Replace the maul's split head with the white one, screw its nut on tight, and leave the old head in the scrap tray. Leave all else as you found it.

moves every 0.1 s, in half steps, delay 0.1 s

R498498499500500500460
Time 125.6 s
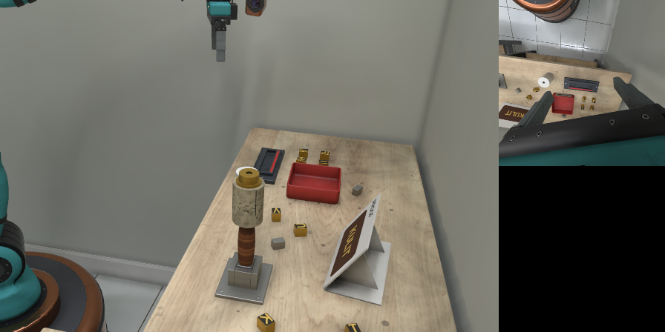C528 R485577546500600500485500599110

R498498492500502500460
R501500479500504500460
R505500455500510500475
R511502427500516500500
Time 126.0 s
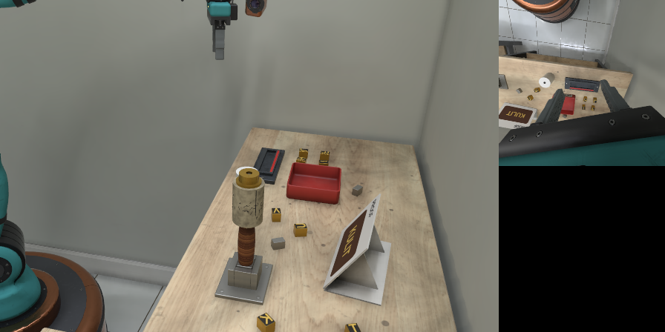C528 R485577545500600500486500599060

R514504400500522500500
R517506378500526500500
R518506368500528500500
R519508363500530498500
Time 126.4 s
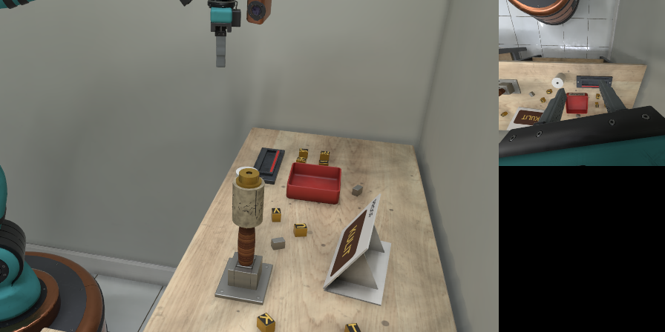C528 R487578529499600500498500600060

R519508363500530498500
R519508363498530499500
R519506363498530500500
R521508363498532500500
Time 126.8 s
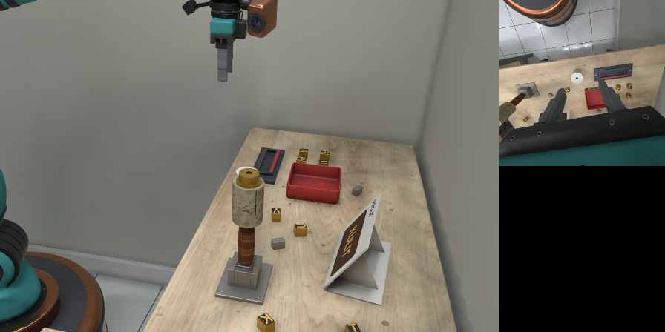C528 R491580507500600501515499599060

R521508361498532500500
R519508361498530500500
R519508361498530499500
R519508363498530499500
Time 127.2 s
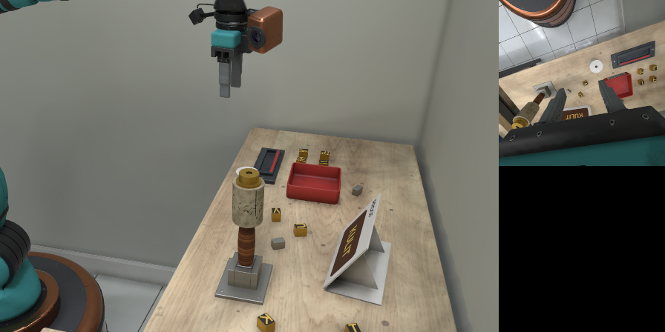C528 R495582485500600501532499595060

R521508363498530499500
R521508363498528500500
R521508363498528500500
R519508363498528500500
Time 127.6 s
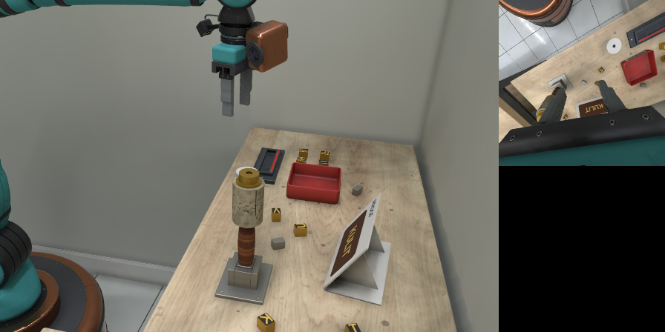C528 R498583463500600501547499588060

R519508363498528500500
R519508363498526500500
R521506369498524500500
R519508378498522500500
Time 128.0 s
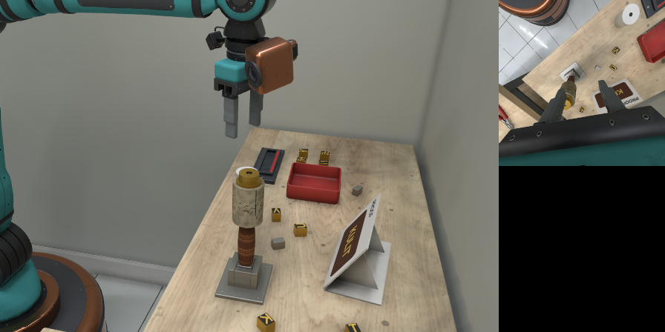C528 R502585441500600501560499580060

R516504399498520499500
R510504425498514499500
R505500455498508499500
R501500479498504500500
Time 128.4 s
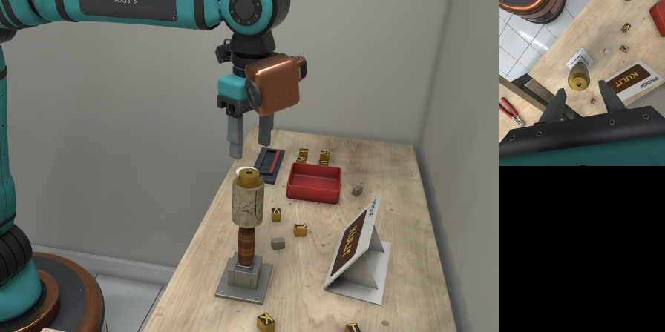C528 R505586425500600501568499574060

hold
hold
R498496500
hold
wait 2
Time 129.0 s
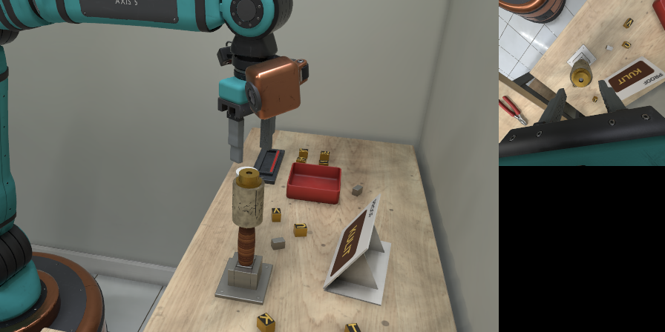C528 R505586423500600500569500573060

R497496503
R495494503
hold
R497494503
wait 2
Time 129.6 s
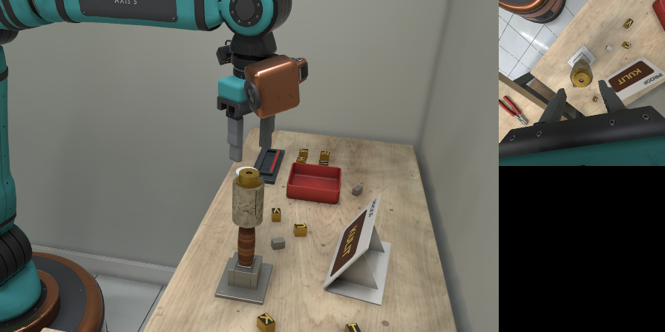C528 R505586423500600500569500573060

hold
R497510503500500500486
R497524503
R495544503
R495556503
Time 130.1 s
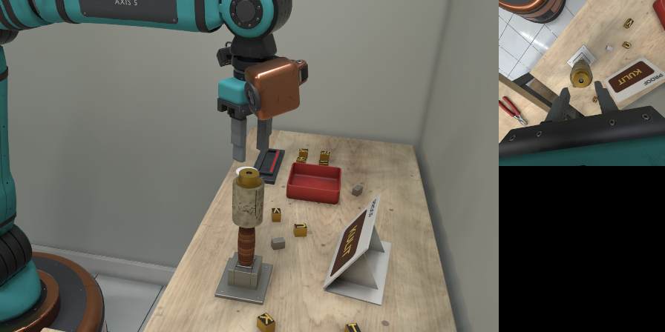C528 R505587424500600500569500573046

R494554501
R496544501
R496526501
hold
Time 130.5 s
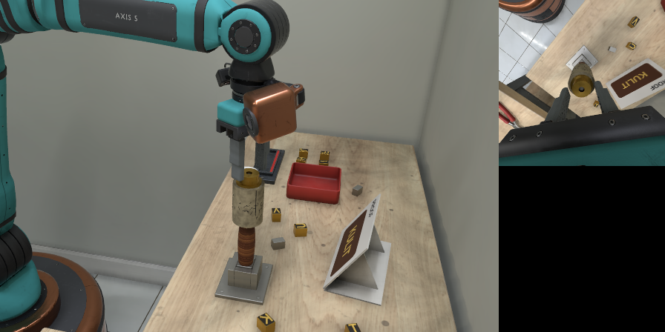C528 R504596424500600500569500573046

hold
hold
hold
R499498502500500500460
R499498502500500500460
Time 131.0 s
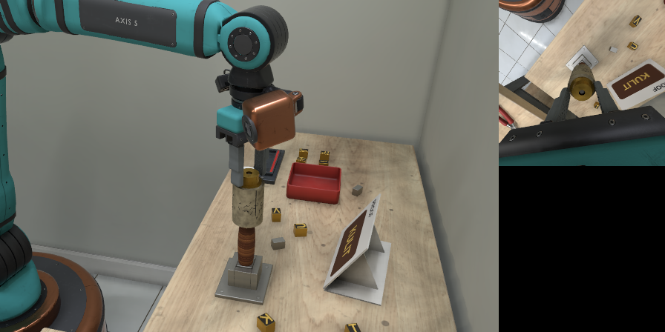C528 R504598424500600500569500573046

R499498502500500500460
hold
R498496500500490498500
R498496500500472498500
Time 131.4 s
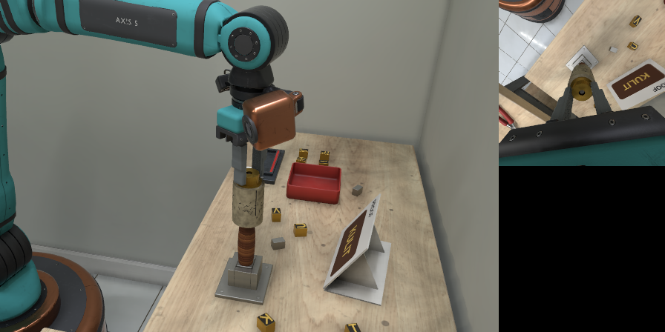C528 R504598424499600500569500573034

R498496500500442498500
R499496502500406500500
R499496502500378500500
R499496502500362500500
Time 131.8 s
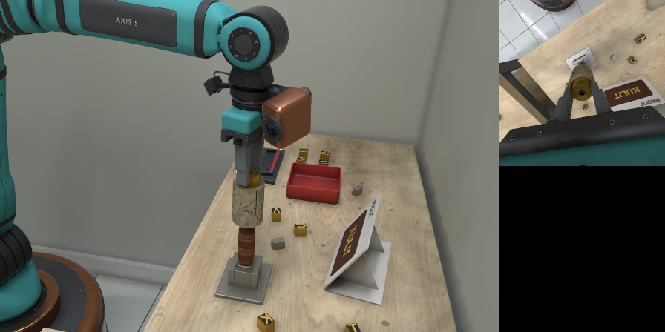C528 R504598424499600500539500592034

R499496502501358498500
R498496500502356500500
R498496500502356500500
R498496500502356500500
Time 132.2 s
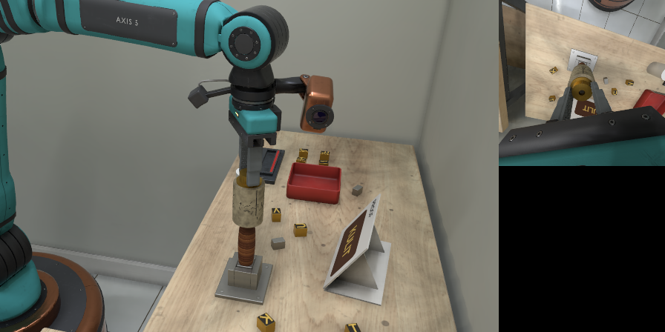C528 R504598424499600500462500592034

R499496502502356500500
R499496502502354500500
R499496502502354500500
R499496502502354500500
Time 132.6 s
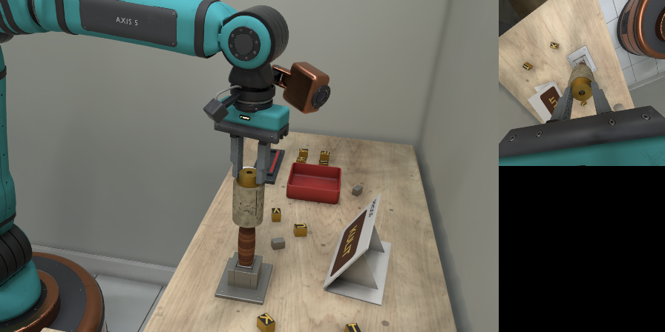C528 R504598424500600499407500536034

R497496503502356500500
R497496503500356500500
R499496502500362500500
R499496502500372502500
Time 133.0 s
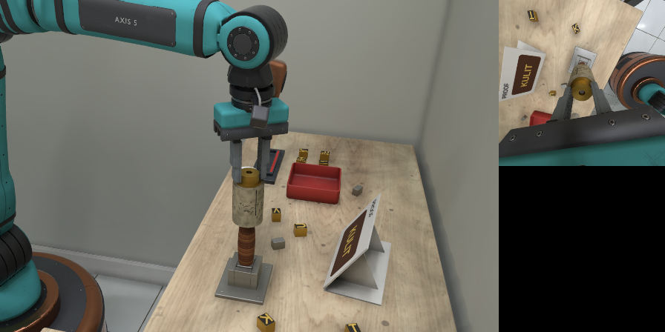C528 R504598424500600500410500457034

R498496500500400502500
R498496500500438500500
hold
hold
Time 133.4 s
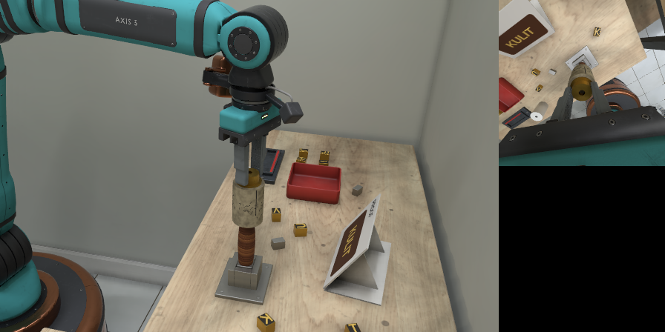C528 R504598424500600500444500417034

hold
hold
R497496503500518500514
R497496503500542500509
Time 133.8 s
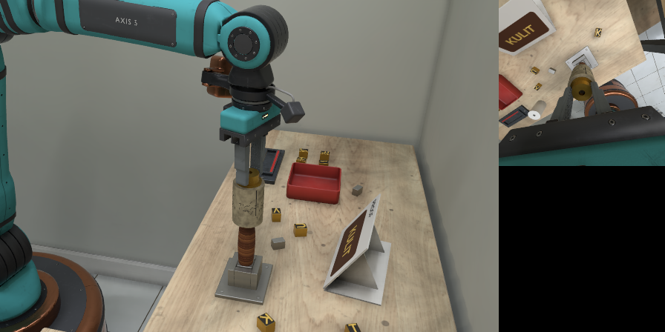C528 R504598424500600500446500416037

R497496503500580500500
R499496502500612500500
R498498500500634500500
R498498500500644500500
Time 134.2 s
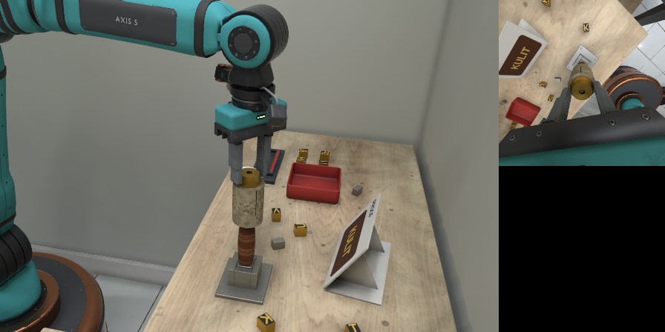C528 R504597424500600500415500448043

R498498500500646500500
R499496502500648498500
R497496503500648498500
R497496503498648499500
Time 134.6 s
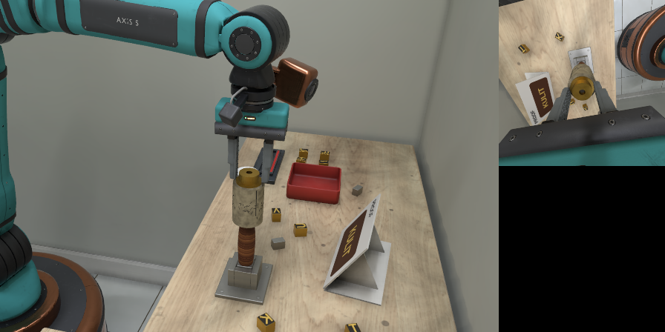C528 R504598424499600500404499527043

R496498501500648500500
R498498500500648500500
R498498500500648500500
R499496502498646500500
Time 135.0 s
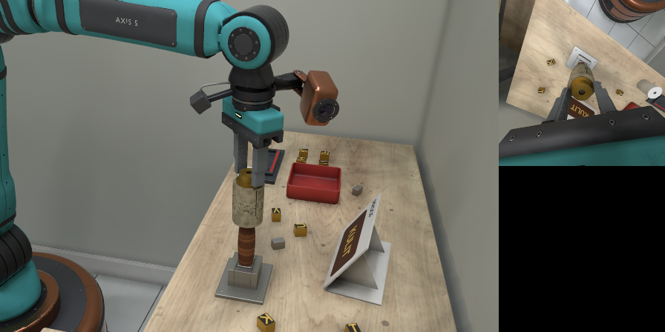C528 R504598423500600501456499590043

R499496502498646500500
R499498502498648500500
R499498502498648500500
R497498503498648500500
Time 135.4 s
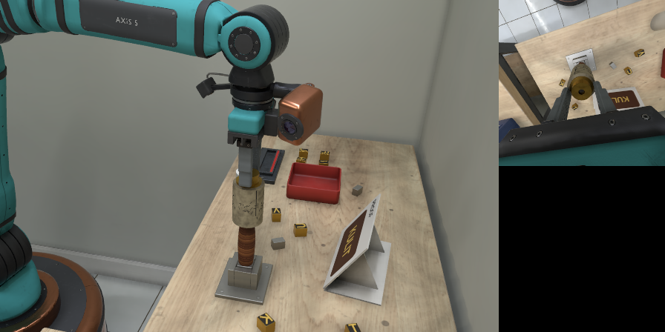C528 R504598424500600501536499593043

R497496503498648500500
R496496501498648500500
R498498500500648500500
R498498500500646500500
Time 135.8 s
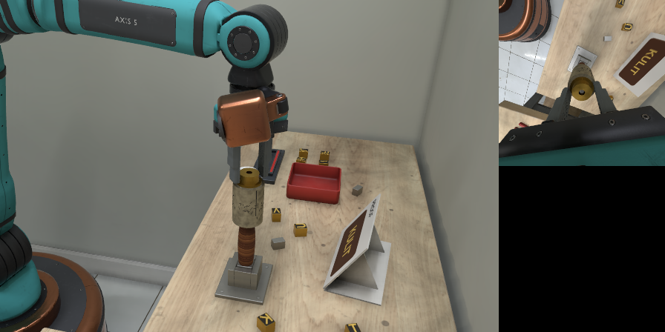C528 R504597424500600500593500536043

R499498502500646500500
R499498502500646500500
R499498502500648500500
R498498500500648502500
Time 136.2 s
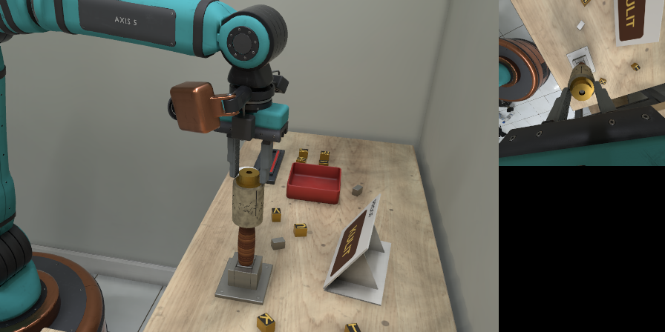C528 R504598424500600500590500456043

R496496501500648502500
R498496500500646500500
R499496502500636500500
R499498502500620500500
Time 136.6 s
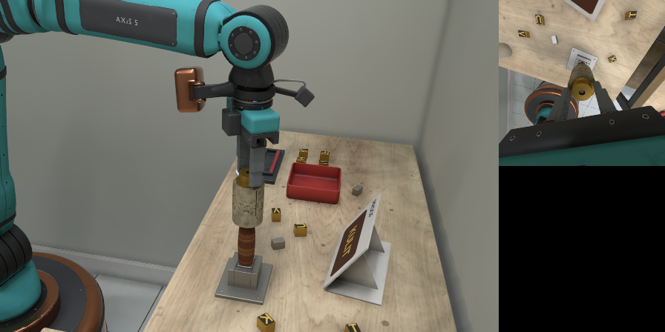C528 R504598424500600499528500404043

R498498500502582500500
R496498501
hold
hold
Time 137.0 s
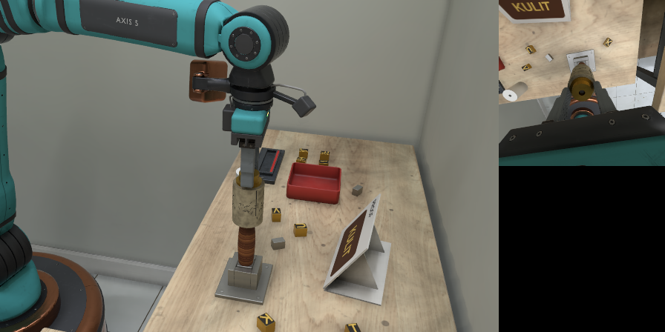C528 R504598424500600500483500401043

hold
hold
R499498502500482500460
R499496502500458500460
R499496502500420500461
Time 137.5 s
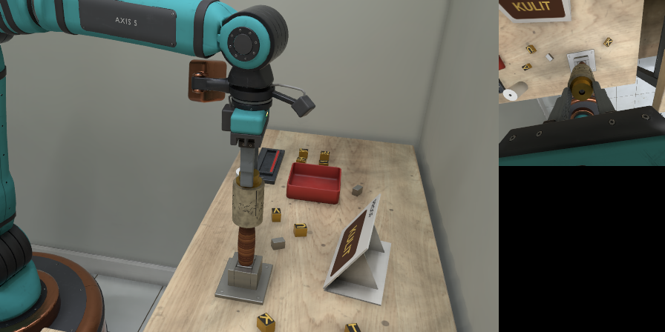C528 R504598424500600500487500401033

R499496502500388500500
R499496502500366500500
R499496502500356500500
R499496502500352498500
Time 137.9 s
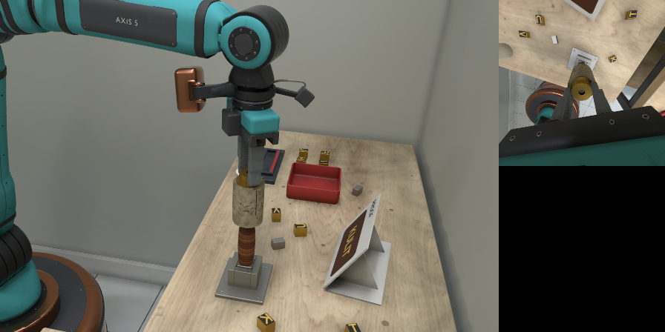C528 R504598424499600500546500411033

R499496502500352498500
R498496500500352498500
R498496500500352500500
R498496500500352498500
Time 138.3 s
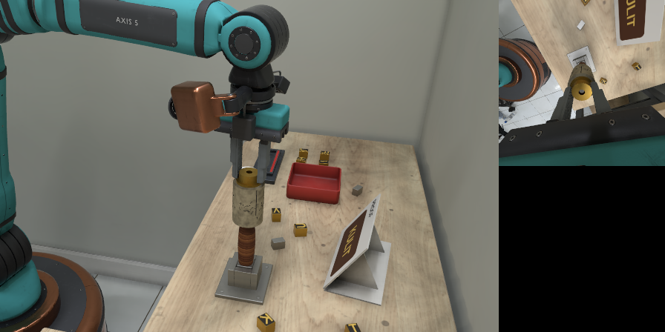C528 R504598424499600500597501474033

R499496502500352498500
R497496503500352498500
R499496502500352498500
R499496502500354498500
